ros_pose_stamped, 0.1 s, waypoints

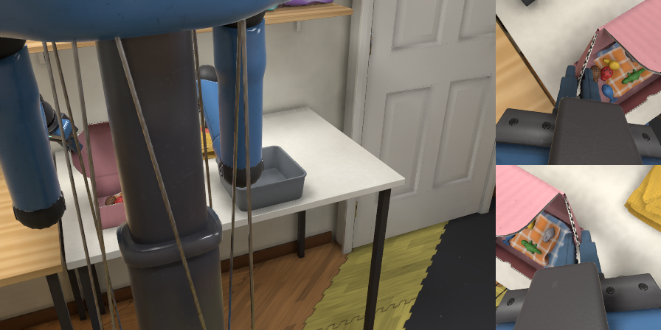R 502 -154 983, 48 37 -80, 63 -78 2, 10. L 511 129 980, 44 -38 -81, -67 -74 -1, 10. Base. Camera -826 118 1584, 82 -31 -48, -37 -93 -3
right_pose: {position: {x: 0.5020, y: -0.1539, z: 0.9828}, orientation: {x: -0.892, y: -0.321, z: -0.303, w: 0.097}}
right_gripper: {position: 0.0101}
left_pose: {position: {x: 0.5110, y: 0.1292, z: 0.9802}, orientation: {x: 0.887, y: -0.345, z: 0.287, w: 0.105}}
left_gripper: {position: 0.0100}
base: {forward: 0.0000, left: 0.0000, turn_left: 0.000}

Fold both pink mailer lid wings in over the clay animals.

right_pose: {position: {x: 0.5000, y: -0.1481, z: 0.9824}, orientation: {x: -0.904, y: -0.289, z: -0.302, w: 0.084}}
right_gripper: {position: 0.0098}
left_pose: {position: {x: 0.5086, y: 0.1242, z: 0.9809}, orientation: {x: 0.903, y: -0.309, z: 0.285, w: 0.092}}
left_gripper: {position: 0.0098}
base: {forward: -0.0002, left: 0.0005, turn_left: 0.001}
